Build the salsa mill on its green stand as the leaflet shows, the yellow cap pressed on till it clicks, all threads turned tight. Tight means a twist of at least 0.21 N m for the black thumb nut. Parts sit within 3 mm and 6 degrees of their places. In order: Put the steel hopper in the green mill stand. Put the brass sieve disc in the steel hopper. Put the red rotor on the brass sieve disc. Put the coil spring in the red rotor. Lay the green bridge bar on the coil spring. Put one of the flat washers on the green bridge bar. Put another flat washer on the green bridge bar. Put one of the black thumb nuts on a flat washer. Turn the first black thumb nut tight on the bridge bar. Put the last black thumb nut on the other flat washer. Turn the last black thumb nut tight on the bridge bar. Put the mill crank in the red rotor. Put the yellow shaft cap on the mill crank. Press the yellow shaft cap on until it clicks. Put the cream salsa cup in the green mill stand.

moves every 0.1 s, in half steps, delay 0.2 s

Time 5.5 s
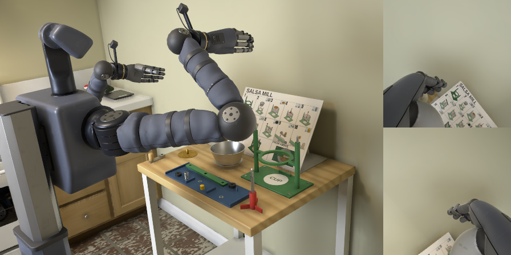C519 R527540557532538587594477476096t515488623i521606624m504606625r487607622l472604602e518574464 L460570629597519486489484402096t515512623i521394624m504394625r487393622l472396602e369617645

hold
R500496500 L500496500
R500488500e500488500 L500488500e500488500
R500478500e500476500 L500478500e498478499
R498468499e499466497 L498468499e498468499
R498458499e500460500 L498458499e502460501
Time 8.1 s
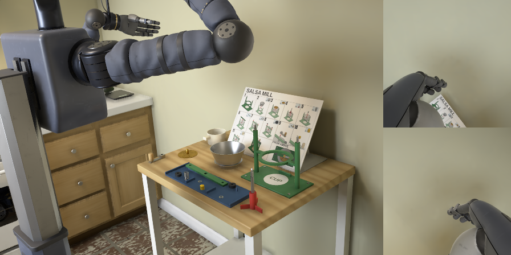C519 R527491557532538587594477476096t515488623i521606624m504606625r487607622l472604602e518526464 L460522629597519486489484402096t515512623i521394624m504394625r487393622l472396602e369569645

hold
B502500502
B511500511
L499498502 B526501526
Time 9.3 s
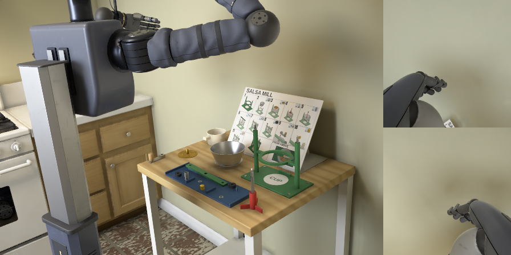C519 R535492594519538590597478489096t515488623i521606624m504606625r487607622l472604602e538525497 L459523655598519499502484401096t515512623i521394624m504394625r487393622l472396602e364568657

R493496493
hold
hold
hold
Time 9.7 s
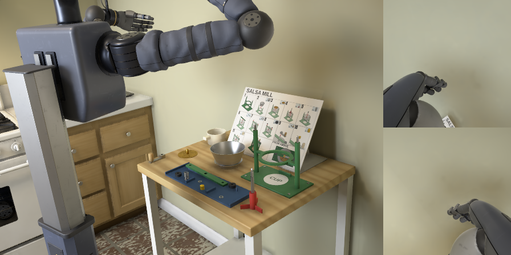C519 R532490589520537591597477489096t515488623i521606624m504606625r487607622l472604602e538525497 L455521651598518500502485401096t515512623i521394624m504394625r487393622l472396602e364568656

hold
hold
R485492482 L487492483
R496502500501500503500
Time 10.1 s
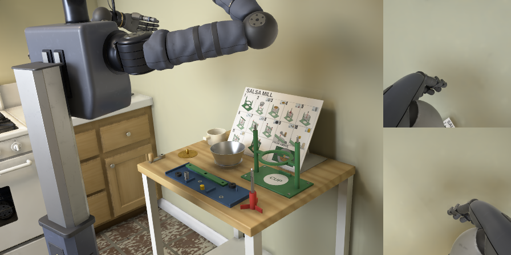C519 R533491591519538591597477489096t515488623i521606624m504606625r487607622l472604602e538525498 L457521652598519499502484401096t515512623i521394624m504394625r487393622l472396602e365568656

R507512516504498509500
R509514520507498516500
R505516515510498522500
R500516507513496529500
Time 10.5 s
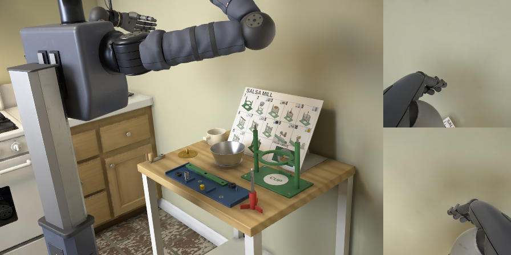C519 R534492593516536592598484489096t515488623i521606624m504606625r487607622l472604602e538526497 L457522654598519499503484401096t515512623i521394624m504394625r487393622l472396602e364568656

R496518507516496536500
R498524511517498541500
R502530520520500548500e500510493
R506536525520500555500
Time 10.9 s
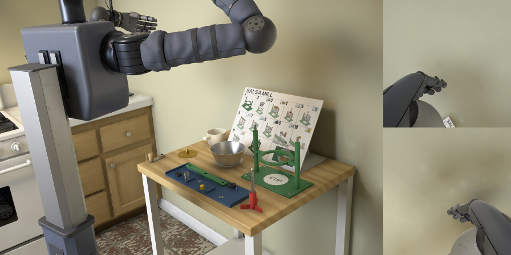C519 R533497596504527596598516491096t515488623i521606624m504606625r487607622l472604602e538529498 L457521652598519499502484401096t515512623i521394624m504394625r487393622l472396602e365568656

R506538520521502562500
R504538517522506567500
R503540514523508573500
R502544513523510577500
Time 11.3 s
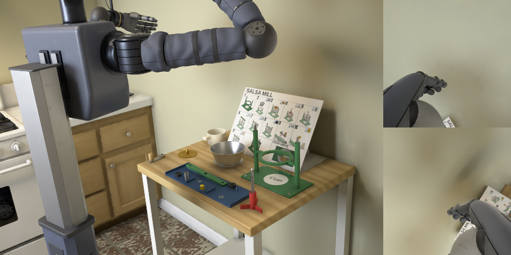C519 R534504600498513599583555495096t515488623i521606624m504606625r487607622l472604602e538532497 L457522653598519499502484401096t515512623i521394624m504394625r487393622l472396602e365568656

R503546514521514584500e497518489
R504548512518520589500e497516489
R504550509515522594500
R502550508514524596500
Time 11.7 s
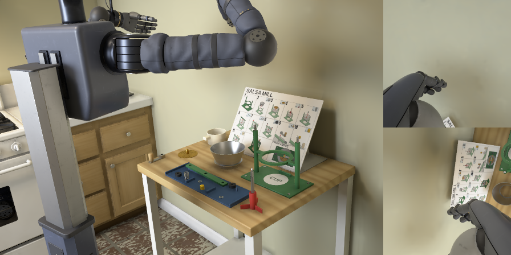C519 R535515604509496600525597501096t515488623i521606624m504606625r487607622l472604602e538537495 L457522653598519499502484401096t515512623i521394624m504394625r487393622l472396602e365568656

R500550504510528598500
R499548502506530600500
R497546501505532602500
R496544500501532602500
